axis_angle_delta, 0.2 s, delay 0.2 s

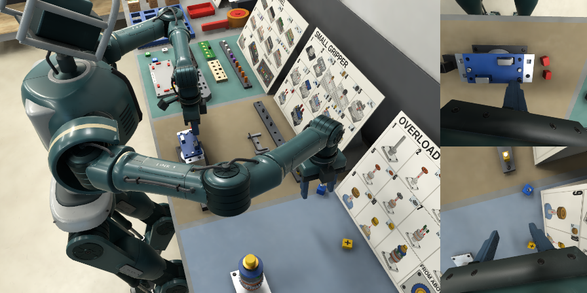R 568 -282 107, 0 -1 -100, 100 0 0, 63. L 317 77 89, 2 0 -100, 20 98 1, 0. Base. Camera 200 -889 938, 14 71 -69, 96 -26 -7

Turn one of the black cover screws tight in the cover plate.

right position: -0.1 0.0 0.1
left position: -0.7 -0.2 -0.3; rotation: 0.00 0.03 -1.00 24.8
base: 0.0 0.0 0.0
